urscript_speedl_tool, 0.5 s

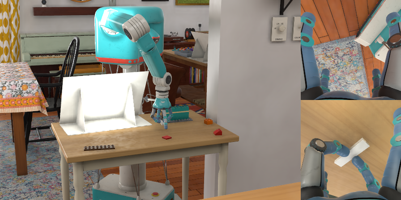R 54 566 1918, -1 100 0, 98 1 21, 11, tips 0 -12 111, 81 0 119, 0 12 111, -79 0 120. L -78 863 2734, 5 100 -6, 78 -8 -62, 126, tips 0 73 123, 73 0 123, 0 -73 123, -73 0 123. Base. Camera 1339, 0 23 97, 100 0 0

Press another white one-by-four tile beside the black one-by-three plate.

speedl(in_tool([0.000, 0.000, -0.206, 0.00, 0.00, 0.00]), a=5) # right
rq_move(255) # right
set_thumb([0.000, 0.000, 0.000]) # right
set_index([0.000, 0.000, 0.000]) # right
set_middle([0.000, 0.000, 0.000]) # right
set_ring([0.000, 0.000, 0.000]) # right
speedl(in_tool([0.000, 0.000, 0.000, 0.00, 0.00, 0.00]), a=5) # left
rq_move(0) # left
set_thumb([0.000, 0.000, 0.000]) # left
set_index([0.000, 0.000, 0.000]) # left
set_middle([0.000, 0.000, 0.000]) # left
set_ring([0.000, 0.000, 0.000]) # left
set_base([0.000, 0.000, 0.000])
